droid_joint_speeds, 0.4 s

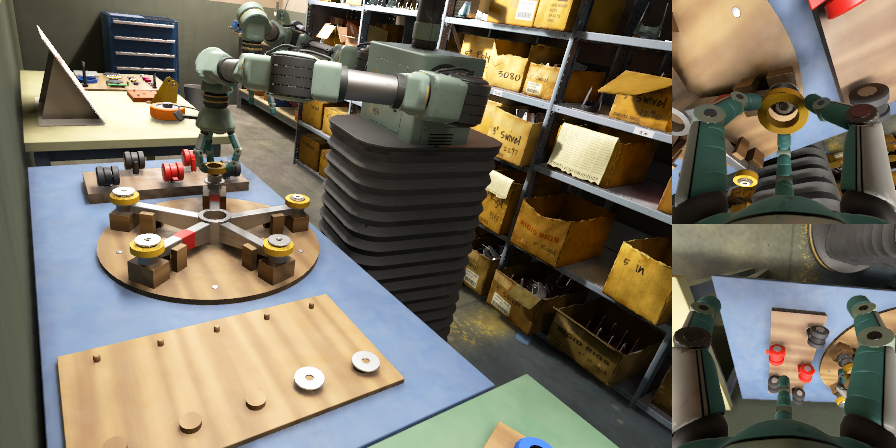R joints 95 73 -77 125 -126 129 114, 365 -360 221, 0 0 -100, 29 96 0, 142, tips 0 -82 147, 71 41 147, -71 41 147. L joints 93 -8 -98 67 -115 100 -39, 507 -121 120, 0 0 -100, 14 -99 0, 53, tips 0 34 146, 31 -18 146, -30 -17 146. Torso joints 349. Base. Camera 710 1035 523, -40 -81 -42, -91 39 12

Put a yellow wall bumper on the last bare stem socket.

[0.00, 0.00, 0.00, 0.00, 0.00, 0.00, 0.00, 0.00, 0.000, 0.000, 0.000, 0.000, 0.000, 0.000, 0.000, 0.000, 0.000, -0.04, 0.02, 0.00, 0.05, -0.03, -0.05, 0.06, 0.73, 0.000, 0.000, 0.000, 0.000, 0.000, 0.000, 0.000, 0.000, 0.000, 0.000, 0.000, 0.000, 0.000]
